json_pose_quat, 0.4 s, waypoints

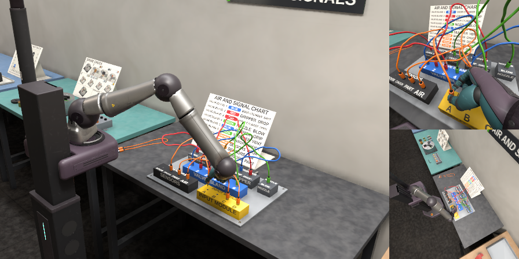R 403 -341 908, -8 61 -79, 99 13 0, 1, tips 15 36 124, 16 60 125, 7 45 63, -11 43 56, -22 42 50. Base. Camera -658 -1202 1726, 68 61 -40, 67 -74 2
{"arm": {"position": [0.403, -0.341, 0.908], "rotation": [0.244, -0.624, -0.710, -0.215], "gripper": 0.001, "thumb": [0.015, 0.036, 0.124], "index": [0.016, 0.060, 0.125], "middle": [0.007, 0.045, 0.063], "ring": [-0.011, 0.043, 0.056], "little": [-0.022, 0.042, 0.050]}, "base": [0.000, 0.000, 0.000]}

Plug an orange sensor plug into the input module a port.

{"arm": {"position": [0.403, -0.341, 0.897], "gripper": 0.000, "thumb": [0.016, 0.050, 0.119], "index": [0.018, 0.046, 0.121], "ring": [-0.010, 0.043, 0.056]}}
